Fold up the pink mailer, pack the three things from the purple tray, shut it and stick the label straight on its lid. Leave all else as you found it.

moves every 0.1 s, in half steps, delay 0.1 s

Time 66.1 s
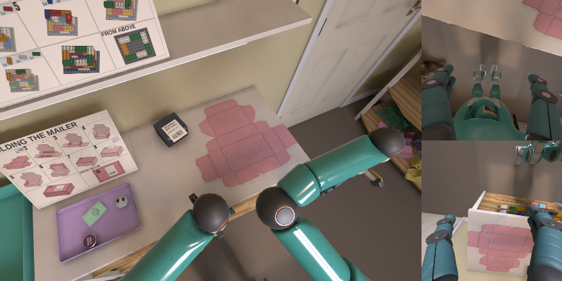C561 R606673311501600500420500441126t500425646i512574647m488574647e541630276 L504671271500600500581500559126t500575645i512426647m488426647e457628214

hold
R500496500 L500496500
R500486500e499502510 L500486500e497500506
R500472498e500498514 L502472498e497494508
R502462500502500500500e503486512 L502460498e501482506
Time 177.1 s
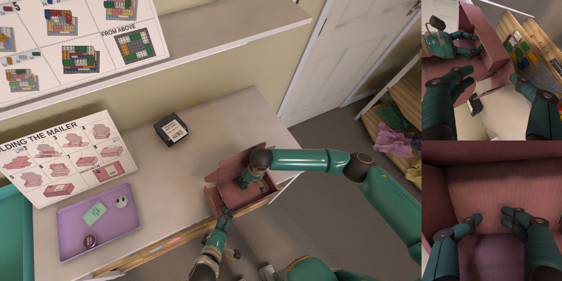C561 R545725323501600499408500461033t500474645i512524646m488524646e618659314 L515706281528559576473580447064t500541645i512461647m488460647e460686176

L509516489518476484500
L507514499511484490500
Rt500502502 L504514511
Rm500501501 L501516516
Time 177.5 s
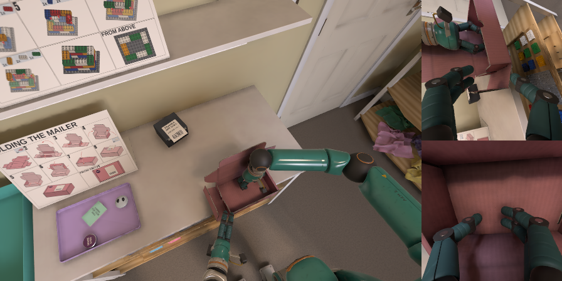C561 R545725323500600499408500461032t500474645i512524646m488524646e617659314 L517709280520548585489588453064t500541645i512461647m488460647e476698163

L501516516
Ri500498501m500500501 L503514517
L502512519
L500508513
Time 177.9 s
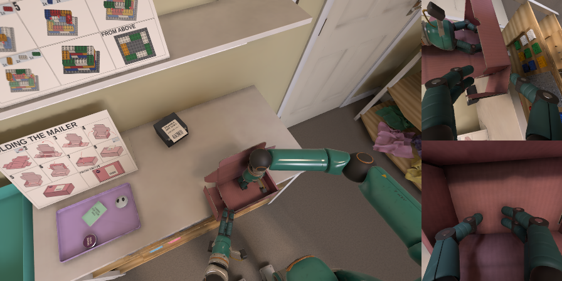C561 R545725323501600499408501461032t500475646i512525647m488524647e617659314 L518712282520548585489588453064t500541645i512461647m488460647e477699165

Ri500497501 L499506506500500500500
hold
Ri500497500
Rt500501500
hold
Lt500501500i500498500m500498500
L492496498500508500500t500507500i500492500m500493500
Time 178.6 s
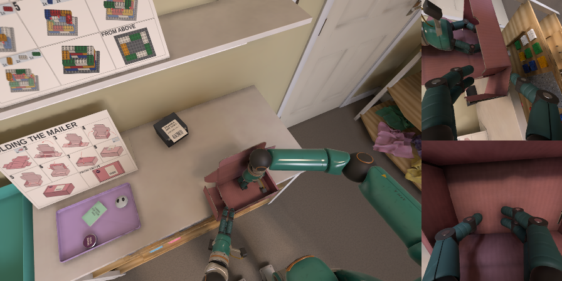C561 R545725323501600499408500461032t500474646i512524647m488523647e617659314 L518713283520548586489588454064t500541645i512461647m488460647e478700166

Rt500502500 L483492494503520499500
Rm500501500 L479490493503528499500t500505500
L478488490503530499500
L479490493503532497500t500507500i500493500m500493500
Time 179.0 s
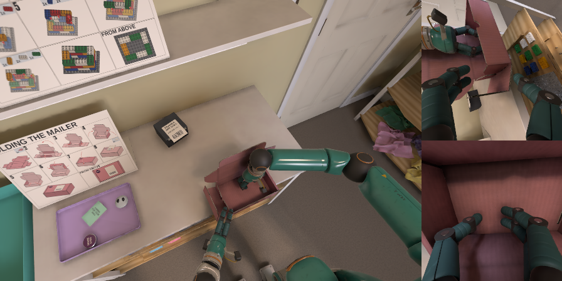C561 R545725323501600499408500461032t500474646i512524647m488523647e617659314 L516711281531546583483589457076t500548646i512454647m488454647e466690166

Rm500502501 L479492497503532497500
L481494502503524499500t500505500
L485496504501516498500e462422535
L489500504498510499500
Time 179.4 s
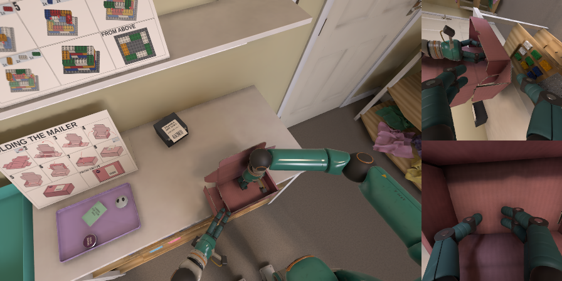C561 R545725323501600499408500461032t500474646i512524647m488524647e617659314 L512709280549544575476590463089t500554646i512448647m488448647e449665172

Rt500502500 L494500504498510499500e483456527
Ri500497500 L496502505500510500500
L490502508500506500500e491472520
Rt500503500 L490502508500506500500e498500504
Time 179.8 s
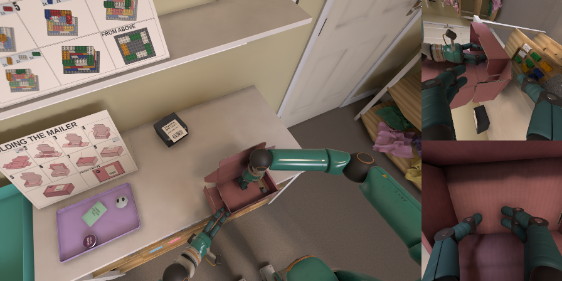C561 R545725323500600499408500461032t500475645i512524647m488524647e617659314 L511709280555544571473590465089t500554646i512447647m488448647e445655178

L493500506500510500500e508526488
L487502505498516499500
L477496512501526498500
L471500520503532499500
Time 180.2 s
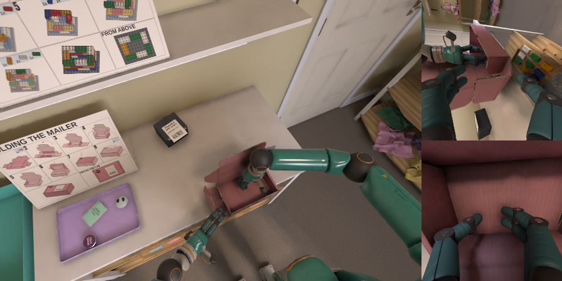C561 R545725323500600499408500461032t500475645i512524647m488524647e618659314 L508709281561544566471590468089t500554646i512447647m488448647e446659177

L470500537503536499500
L470500552501536498500
L470504561500536500500
Rm500502501 L489510557500530500500
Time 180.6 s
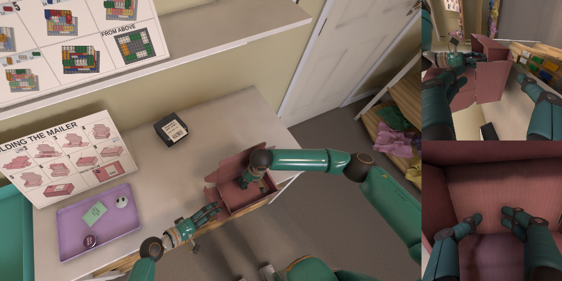C561 R545725323500600499408500461032t500475645i512524647m488524647e618659314 L502708287577541549465591478089t500554646i512447647m488448647e449670186

L522518543498516499500e516514567
Rt500503501 L540512532e508506539
L544488524
Ri500496500 L539474520499500502500t500497500
